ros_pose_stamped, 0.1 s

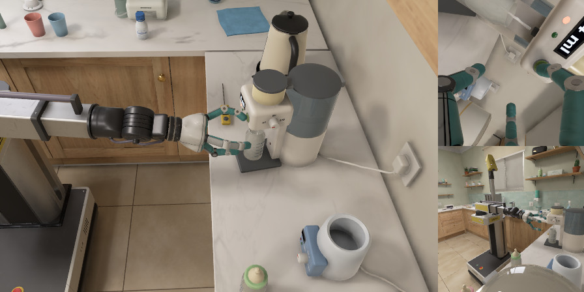R 125 869 185, 0 98 -22, 0 22 98, 87, tips 0 -52 147, 44 25 146, -45 26 147. Camera 713 772 859, -64 5 -77, 5 100 2
pose: {position: {x: 0.1254, y: 0.8690, z: 0.1846}, orientation: {x: -0.001, y: 0.781, z: 0.624, w: 0.003}}
gripper: {position: 0.0873}
thumb: {thumb_x: 0.0000, thumb_y: -0.0522, thumb_z: 0.1465}
index: {index_x: 0.0443, index_y: 0.0254, index_z: 0.1461}
middle: {middle_x: -0.0448, middle_y: 0.0260, middle_z: 0.1466}

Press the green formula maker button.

pose: {position: {x: 0.1260, y: 0.8703, z: 0.1837}, orientation: {x: 0.001, y: 0.781, z: 0.625, w: 0.003}}
gripper: {position: 0.0887}
thumb: {thumb_x: 0.0000, thumb_y: -0.0515, thumb_z: 0.1466}
index: {index_x: 0.0463, index_y: 0.0264, index_z: 0.1471}
middle: {middle_x: -0.0451, middle_y: 0.0262, middle_z: 0.1466}
